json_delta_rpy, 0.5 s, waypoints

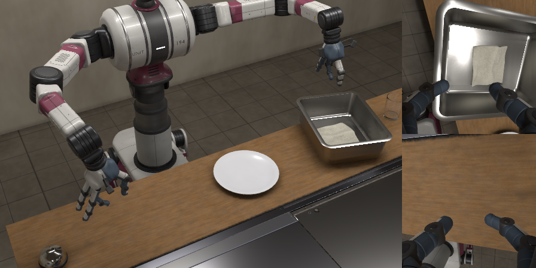R 655 -370 173, -1 24 -97, 4 -97 -24, 40, tips 0 -30 145, 23 100 132, 0 28 147, -23 103 129. L 483 576 201, 25 7 -97, 94 -24 22, 51, tips 0 35 145, 23 -102 129, 0 -33 146, -23 -103 129. Camera 1728 -637 1231, -70 36 -61, 47 89 -1

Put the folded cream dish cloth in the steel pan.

{"right": {"position": {"x": 0.1, "y": 0.1, "z": 0.1}, "rotation": {"roll": -0.1, "pitch": -0.1, "yaw": 0.0}, "thumb": {"thumb_x": 0.0, "thumb_y": 0.1, "thumb_z": -0.7}, "index": {"index_x": 0.0, "index_y": 3.2, "index_z": -3.2}, "middle": {"middle_x": 0.0, "middle_y": 0.1, "middle_z": -0.1}, "ring": {"ring_x": 0.0, "ring_y": 0.3, "ring_z": -0.3}}, "left": {"position": {"x": -98.2, "y": 18.5, "z": -7.9}, "rotation": {"roll": -2.0, "pitch": -10.3, "yaw": 0.2}, "thumb": {"thumb_x": 0.0, "thumb_y": -0.4, "thumb_z": 0.0}, "index": {"index_x": 0.0, "index_y": -0.4, "index_z": -0.1}, "middle": {"middle_x": 0.0, "middle_y": 0.2, "middle_z": 0.1}, "ring": {"ring_x": 0.0, "ring_y": 0.8, "ring_z": 0.6}}}
